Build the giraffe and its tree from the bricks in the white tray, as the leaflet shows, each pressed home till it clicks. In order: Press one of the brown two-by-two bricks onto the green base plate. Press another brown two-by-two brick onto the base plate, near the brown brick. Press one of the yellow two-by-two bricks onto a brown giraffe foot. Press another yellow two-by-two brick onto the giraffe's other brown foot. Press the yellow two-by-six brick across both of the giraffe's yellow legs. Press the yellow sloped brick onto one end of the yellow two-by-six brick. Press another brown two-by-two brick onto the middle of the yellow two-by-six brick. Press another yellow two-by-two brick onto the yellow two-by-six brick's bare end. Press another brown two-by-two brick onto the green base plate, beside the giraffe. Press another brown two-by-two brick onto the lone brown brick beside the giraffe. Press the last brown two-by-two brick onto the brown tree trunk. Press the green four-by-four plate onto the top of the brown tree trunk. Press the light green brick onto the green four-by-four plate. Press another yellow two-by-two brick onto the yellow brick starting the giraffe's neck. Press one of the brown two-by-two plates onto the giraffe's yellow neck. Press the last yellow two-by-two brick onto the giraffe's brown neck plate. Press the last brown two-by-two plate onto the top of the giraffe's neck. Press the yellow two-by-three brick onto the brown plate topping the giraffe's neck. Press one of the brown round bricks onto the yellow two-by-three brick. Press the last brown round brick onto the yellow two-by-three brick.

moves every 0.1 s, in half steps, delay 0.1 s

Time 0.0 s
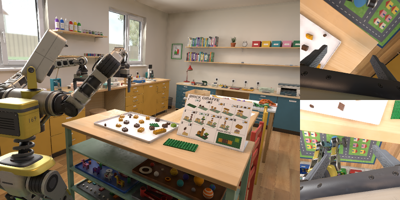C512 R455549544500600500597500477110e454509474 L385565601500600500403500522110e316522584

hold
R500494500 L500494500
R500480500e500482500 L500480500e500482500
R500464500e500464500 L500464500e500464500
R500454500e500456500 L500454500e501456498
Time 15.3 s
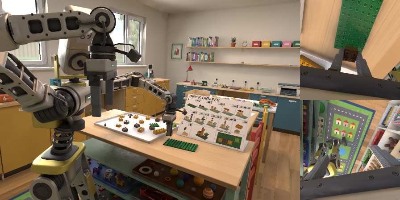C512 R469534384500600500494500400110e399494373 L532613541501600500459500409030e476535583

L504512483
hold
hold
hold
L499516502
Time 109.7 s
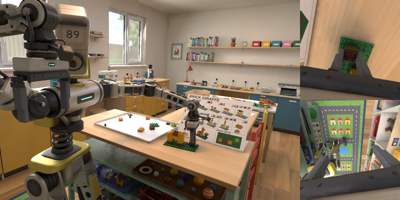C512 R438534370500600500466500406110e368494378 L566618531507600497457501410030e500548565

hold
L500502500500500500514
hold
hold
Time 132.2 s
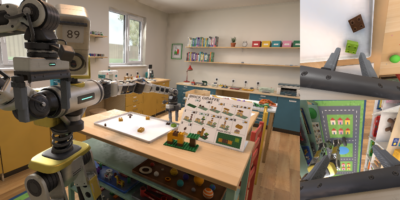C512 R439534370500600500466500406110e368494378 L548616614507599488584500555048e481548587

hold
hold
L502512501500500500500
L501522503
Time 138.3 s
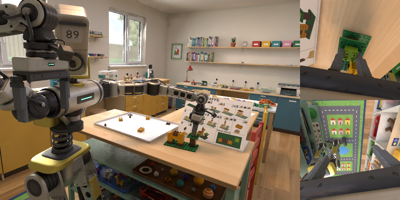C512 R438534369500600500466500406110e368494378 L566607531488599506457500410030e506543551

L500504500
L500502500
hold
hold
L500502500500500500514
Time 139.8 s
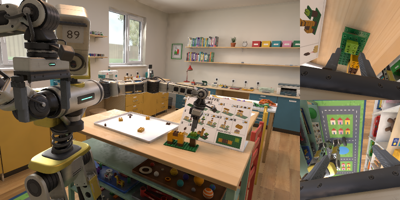C512 R438534369500600500466500406110e368494378 L565597532488599506458500409044e505539554

L465466563498468499500
L460486570499464497500e460488574
L460496570501464498500
L459502571500466500500
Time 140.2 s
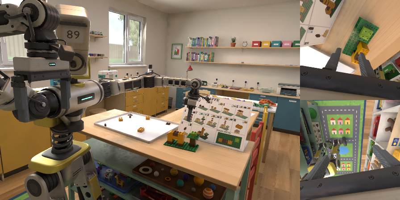C512 R438534370500600500466500406110e369494378 L558588545488599502479500402044e497534568

L461506572498466499500
L461506572499464497500
L461504572501464498500
L461506572501464498500
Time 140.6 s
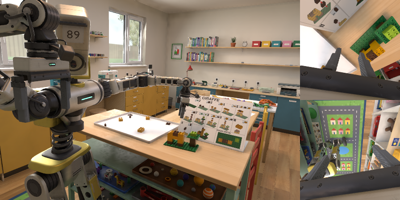C512 R438534370500600500466500406110e368494378 L549589561490599499506500400044e486536582

L461506572501464498500
L461508572501466498500
L461510572501466498500
L461512572501464498500
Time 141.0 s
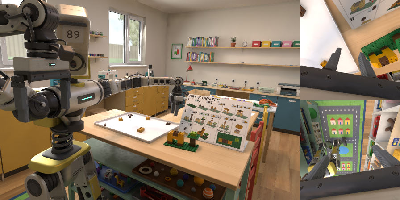C512 R438534370500600500466500406110e368494378 L539591579492600497536499407044e471542594

L461512572503464499503
L461514572503466499500
L461516572501466498500
L461518572501464498500
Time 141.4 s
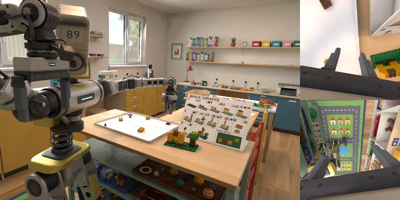C512 R438534370500600500466500406110e368494378 L532593593495600496557500418047e463545598

L461518570503464499500
L463520571503464499500
L463520571503464499500
L461522572503466499500e469518506
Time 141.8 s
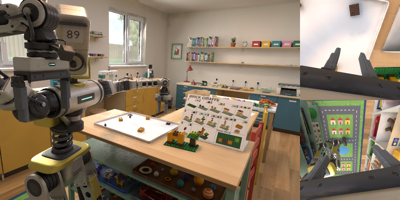C512 R438534370500600500466500406110e368494378 L523597609497600496577500437047e454549601

L461522570503466499500
L462524569503464499500
L461524570503464499500
L461524572503466499500
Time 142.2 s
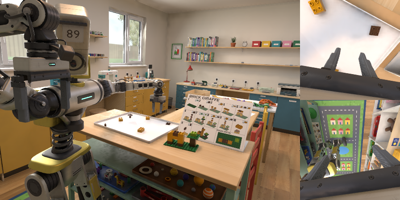C512 R438534370500600500466500406110e368494378 L515602624499600497592500460047e448552602

L461526570503466499500
L461526570504464500500
L462526569504464500500e502504501
L467528564502468501500e511504496
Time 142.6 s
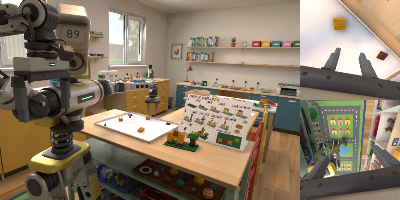C512 R438534370500600500466500406110e368494378 L506608640500600498599500486047e445552602

L470528557502472501500e518506495
L479528541502480501500e518500495
L486526526503488499500
L492514514502494501500
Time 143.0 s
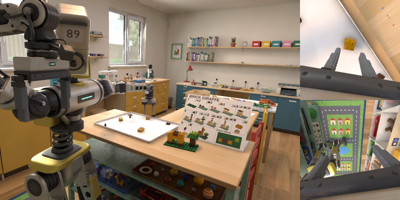C512 R438534370500600500466500406110e368494378 L500614652500600499600500507047e449553602

hold
hold
hold
L502512501
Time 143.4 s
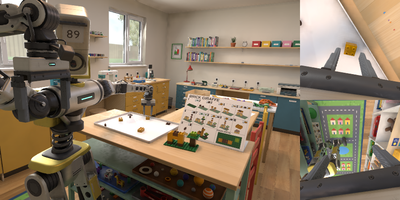C512 R438534370500600500466500406110e368494378 L498616654500600500600500510047e450553602

L502524501
L502528501
L500528500
L500522500
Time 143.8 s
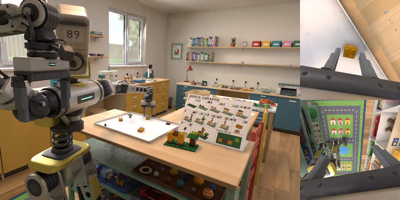C512 R438534370500600500466500406110e368494378 L499620654500600500600500510047e451553601

L500514500
hold
L500502500
L500500500500500500460
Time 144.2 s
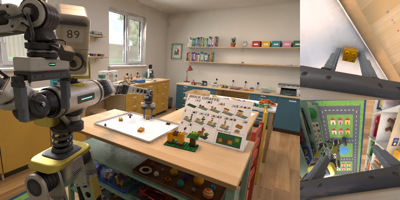C512 R438534370500600500466500406110e368494378 L499624654500600500600500510047e452554601

L500500500500500500460
L500500500500500500460
L500500500500500500490
L500500500500500500490
L500500500500500500490
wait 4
L501474498
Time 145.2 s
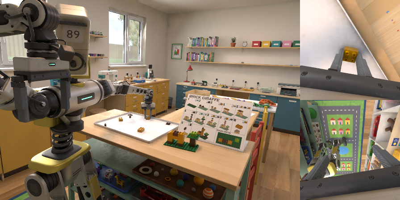C512 R438534370500600500466500406110e368494378 L499624654500600500600500510030e452554601

L503450493500502500500
L514440465500512500500
L525440435500526500500e455506508
L533452414500540500500e463510505
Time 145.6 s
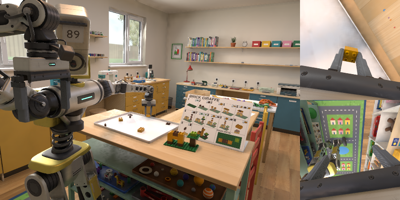C512 R438534370500600500466500406110e368494378 L500615650500600500600500506030e447552602

L538470403500548500500e477506503
L542482398499552502500e489500500
L541486396497552501500e504502500
L541488396497552501500
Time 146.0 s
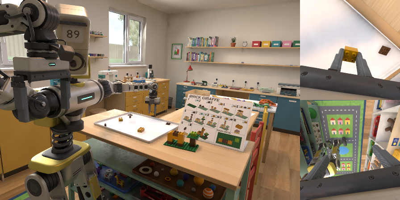C512 R438534370500600500466500406110e368494378 L508607631500600501596500472030e442554603

L541488396498552499500
L543488396498552499500
L543488396497552501500
L541488396499552502500
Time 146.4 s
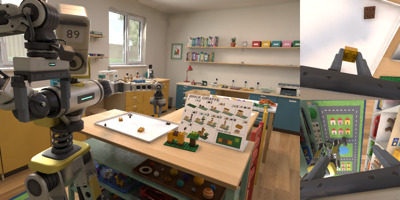C512 R438534370500600500466500406110e368494378 L517604608500600501578500437030e445552602

L540486397500552500500
L542486398498552499500
L542486398498552499500
L541488400500552500500
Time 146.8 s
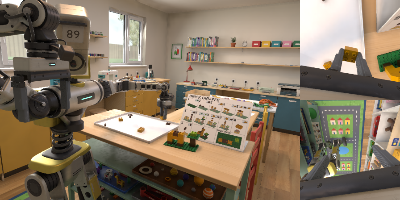C512 R438534370500600500466500406110e368494378 L527601585500600500547500412030e456548600

L542486398500552500500
L542486398500550500500
L540486397498550499500e567470458
L541488400498552499500
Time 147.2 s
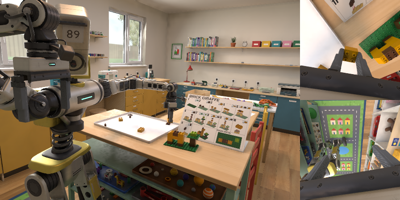C512 R438534370500600500466500406110e368494378 L536598563500600501509501400030e471543594

L541486400500552500500
L537492405500548500500
L534496415498542499500
L526506437498530499500
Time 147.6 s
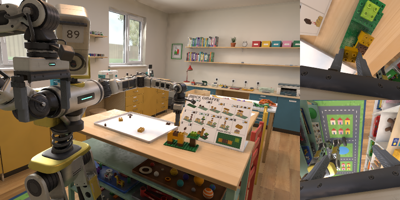C512 R439534369500600500466500406110e368494378 L545596538500600500467500406030e489536579

L517514457500516500500
L507510479500506500500
L502502495
hold
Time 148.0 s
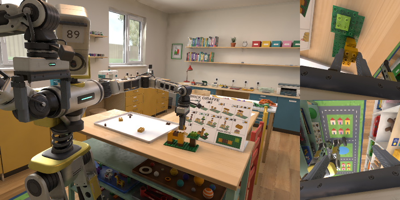C512 R439534369500600500466500406110e368494378 L549598530500600500456500410030e493536575

hold
hold
hold
L499512502
L499524502
